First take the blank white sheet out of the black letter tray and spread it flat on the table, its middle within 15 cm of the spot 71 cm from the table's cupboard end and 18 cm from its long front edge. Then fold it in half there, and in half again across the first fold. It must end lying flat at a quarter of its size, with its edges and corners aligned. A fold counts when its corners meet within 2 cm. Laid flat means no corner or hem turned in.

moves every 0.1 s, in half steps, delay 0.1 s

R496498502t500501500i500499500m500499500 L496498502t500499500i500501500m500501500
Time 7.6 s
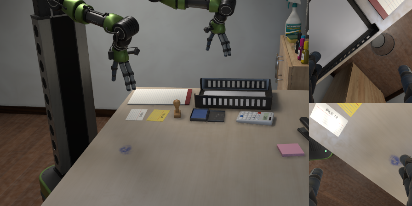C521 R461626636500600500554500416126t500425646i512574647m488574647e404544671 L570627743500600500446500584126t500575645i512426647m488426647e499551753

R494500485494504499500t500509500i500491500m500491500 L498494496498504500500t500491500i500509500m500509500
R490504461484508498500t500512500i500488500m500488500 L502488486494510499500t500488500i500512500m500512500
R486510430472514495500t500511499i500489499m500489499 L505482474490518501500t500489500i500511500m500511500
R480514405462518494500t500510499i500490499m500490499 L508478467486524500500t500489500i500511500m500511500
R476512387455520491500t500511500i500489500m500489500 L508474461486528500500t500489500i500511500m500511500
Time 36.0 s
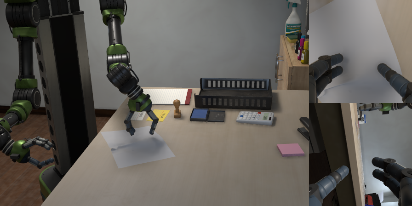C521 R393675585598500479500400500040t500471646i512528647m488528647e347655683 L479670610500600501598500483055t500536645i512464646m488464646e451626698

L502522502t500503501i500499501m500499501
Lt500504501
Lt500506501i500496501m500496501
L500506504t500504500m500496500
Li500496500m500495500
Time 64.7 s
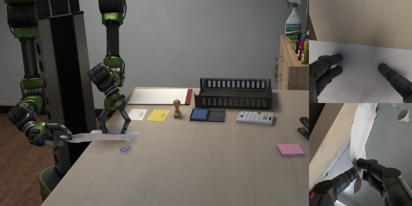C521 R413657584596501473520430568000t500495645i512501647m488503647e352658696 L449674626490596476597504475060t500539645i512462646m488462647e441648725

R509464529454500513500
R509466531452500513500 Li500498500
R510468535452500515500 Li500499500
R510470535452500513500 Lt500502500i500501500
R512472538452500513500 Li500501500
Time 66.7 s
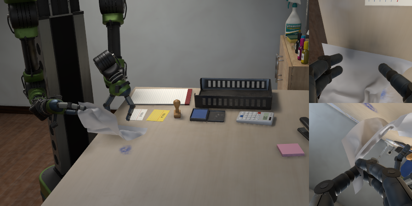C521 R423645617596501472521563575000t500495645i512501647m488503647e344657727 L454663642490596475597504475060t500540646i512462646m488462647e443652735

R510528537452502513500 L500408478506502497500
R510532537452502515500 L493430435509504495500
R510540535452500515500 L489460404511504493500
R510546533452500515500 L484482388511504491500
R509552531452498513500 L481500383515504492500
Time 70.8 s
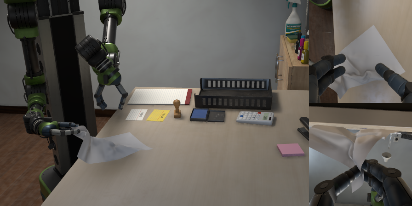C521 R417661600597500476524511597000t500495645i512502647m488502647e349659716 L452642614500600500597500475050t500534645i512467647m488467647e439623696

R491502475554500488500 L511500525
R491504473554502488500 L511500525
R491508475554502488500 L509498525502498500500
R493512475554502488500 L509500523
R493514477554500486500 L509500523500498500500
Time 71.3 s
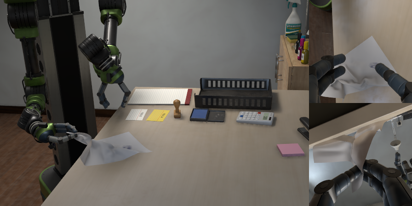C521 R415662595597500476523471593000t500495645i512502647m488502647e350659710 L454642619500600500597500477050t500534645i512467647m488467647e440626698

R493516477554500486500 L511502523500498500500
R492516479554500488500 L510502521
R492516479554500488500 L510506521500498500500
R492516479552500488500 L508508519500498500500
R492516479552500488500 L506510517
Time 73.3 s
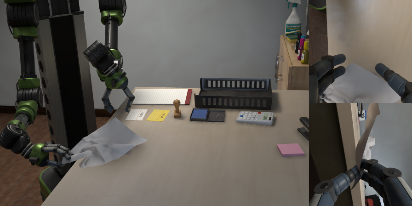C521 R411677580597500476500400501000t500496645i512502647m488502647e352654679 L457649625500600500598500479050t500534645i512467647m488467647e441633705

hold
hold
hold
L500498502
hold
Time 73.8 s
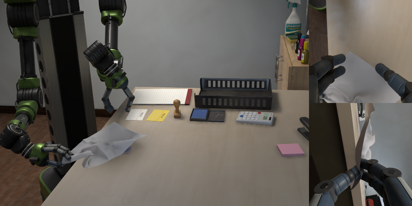C521 R411677580597500476500400500000t500496645i512502647m488502647e352654679 L457649625500600500598500479050t500534645i512467647m488467647e441633705

hold
R500498502
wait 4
R502498504 L500498500i500501500m500501500
R503498512500504500500t500518490i500484492m500484492 L496500481496510498500t500491500i500509500m500505500
R506498521500506500500t500517491m500485492 L490500461492520497500t500490500i500510500
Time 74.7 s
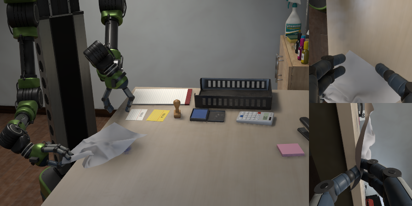C521 R411677580597500477500400500000t500496645i512502647m488502647e352654679 L457649624500600500598500479050t500534645i512467647m488467647e441633705

R509498531500510500500i500485492 L484502444491530495500t500495500i500505500m500505500
R510498539500512500500t500516492m500486493 L483502434489536495500t500496500i500504500m500505500
R509498543500514500500i500486493 L482502428487540494500t500498500m500505500
R511498546500514500500t500515492 L482502428485540494500t500497499i500503499m500502499
R511498544498512500500m500487493 L482502428485540494500t500499500i500501500m500503500
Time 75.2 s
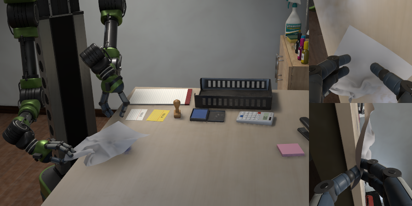C521 R413677586595500470501400500000t500495645i512503647m488503647e352657689 L454650612502600494591495459032t500525645i512476647m488475647e440630702

R511498542500512500500 L482500428485540494500t500496499i500503499m500503499
R510498537500512500500 L482500428485542494500t500493498i500506499m500506499
R508498533500510500500 L482502428485542494500t500501500i500499500m500500501
R505500523 L482502428485542494500m500499501
Ri500487493 L484502428487540494500t500505502
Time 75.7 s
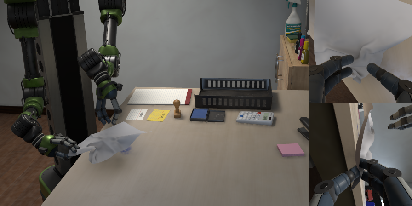C521 R415677594592501461501400500000t500495645i512503647m488503647e351659701 L450651596504599484575486435023t500520644i512480646m488479646e439626698

R502498504t500514493 L484502428486540496500t500502501m500499500
L484500430486538496500
L487500438486534496500
L489500451488526497500
L493498471492516497500
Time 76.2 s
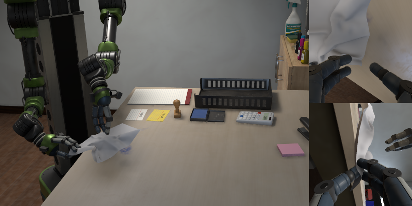C521 R415677595592501460501400500000t500495645i512503647m488503647e351659703 L446652580501597475553478418030t500524645i512477646m488477647e440620693

L497498488
hold
hold
hold
hold
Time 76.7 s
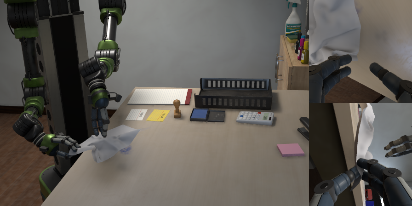C521 R415677595592500460501400501000t500495645i512503647m488503647e351659703 L446652576501596471546475415030t500524645i512477646m488477647e440618692

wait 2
L503522494
L504546486
L504568480500500498500
L502576478
L502574484
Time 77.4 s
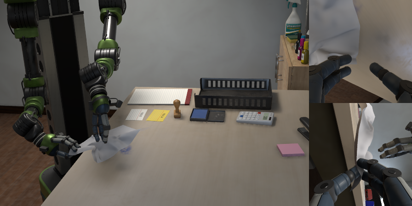C521 R415677595592500460501400501000t500495645i512503647m488503647e351659703 L446658574501596472546475415030t500524645i512477646m488477647e440616691

L501564490
L502552498
L500538500500500500500
L500524504
hold
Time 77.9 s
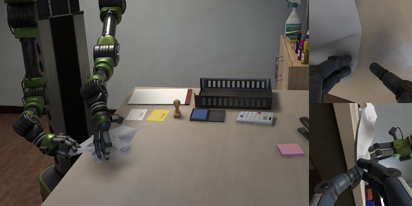C521 R415677595592500460501400501000t500495645i512503647m488503647e351659703 L446672571501596472546474415030t500524645i512477646m488478646e440611688

hold
Li500500501
L502502504m500498501
hold
hold
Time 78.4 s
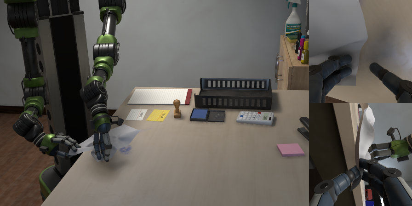C521 R415677595592500460501400501000t500495645i512503647m488503647e351659703 L446673571501596472546475415029t500524645i512477646m488478646e440610687

Lm500498500
L502504504i500499501m500497500
L502506504
hold
L502508502
hold
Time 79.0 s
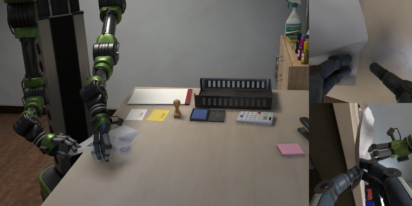C521 R415677595592500460501400501000t500495645i512503647m488503647e351659703 L446673571501596472546475415030t500524645i512477646m488477646e440609687

hold
L502508504
Li500499502m500497501
hold
hold
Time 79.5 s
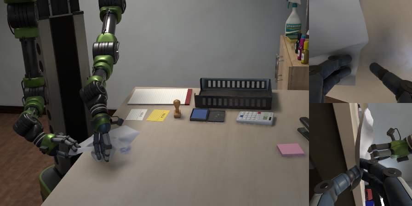C521 R415677595592500460501400501000t500495645i512503647m488503647e351659703 L446673571501596472546475415030t500524645i512477646m488477646e440608686

hold
hold
R500500502500502500500
R501500506500506500500
R501500512500512500500
R500498516500516500500
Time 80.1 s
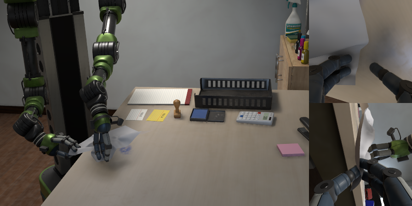C521 R415677595591500459501400501000t500495645i512503647m488503647e351659703 L446673571501596472546475415030t500524645i512477646m488477647e440608686

R498500518500518500500m500487494 Li500498501
R498498518500518500500
R498500518500516500500
R498498518500516500500 Li500498502
R498498516500516500500
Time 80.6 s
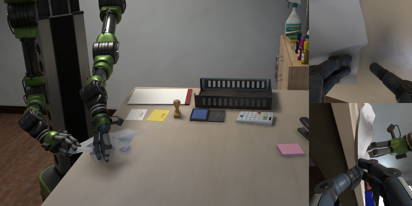C521 R414677598586501448501400500000t500495645i512503647m488503647e350659712 L446673571501596472546475415030t500524645i512477646m488477647e440608686

R498500518500516500500 Lm500498500
R498498516498516500500
R496500518500516500500 Lm500499500
R496498516500514498500 Li500497502
R494500515500512500500
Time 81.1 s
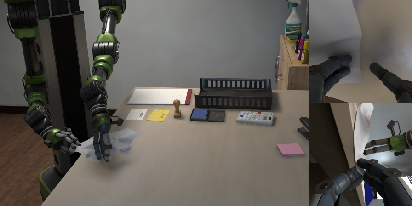C521 R414677601579500439501400500000t500495645i512503647m488503647e348659719 L446673571501596472546475415030t500524645i512478646m488476647e440608686

R492498513498510500500 Lm500501500
R490500515500508500500
R490500515500506500500
R489500513 Lm500501500
R489500513500502500500
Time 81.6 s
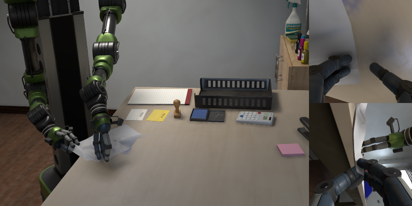C521 R412677604574500433501400500000t500495645i512503647m488503647e346658724 L446673571501596472546475415030t500524645i512478646m488476647e440608686

R487500513500502500500 Li500496502
R502500500500500500500 L500498502500500500500
hold
L502500502
Li500498501
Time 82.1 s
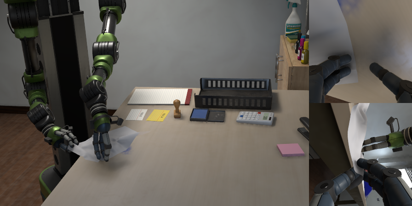C521 R412677604574500432501400500000t500495645i512503647m488503647e345658725 L446672570501596473546475415031t500524645i512476647m488477647e440608686

hold
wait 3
R502500502500502500500 L502486504i500499500
L502470504
L502446504
L502428504i500501499
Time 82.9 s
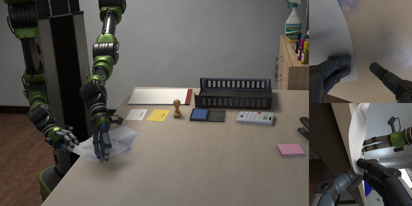C521 R412677604573500432501400500000t500495645i512503647m488503647e345658725 L446671570501596473546475415031t500524645i512475648m488477647e440609687

L503410508
L510402515502498500500
R500498502 L526414539508494501500i500501500
L545436563516492502500
L559462583520488502500
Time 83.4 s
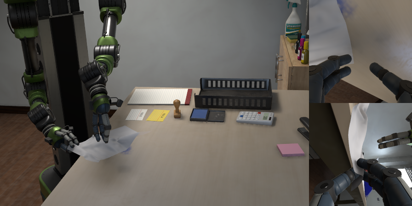C521 R412677604573500432501400500000t500495645i512503647m488503647e345658725 L448653573502596474547476415030t500524645i512477647m488477647e441613689

L566480592522488502500
L568492594524486503500
L568496594524486505500
L563498588522488504500
L556498577520490502500
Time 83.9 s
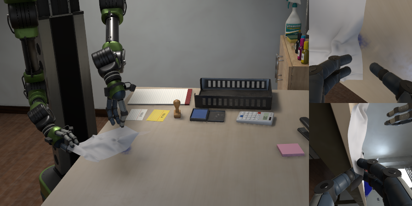C521 R412677604573500432501400500000t500495645i512503647m488503647e345658725 L461648591501599488555490417030t500524645i512477647m488477647e446622695

L547498564516492502500
L537498550514492502500
L522498533
hold
hold
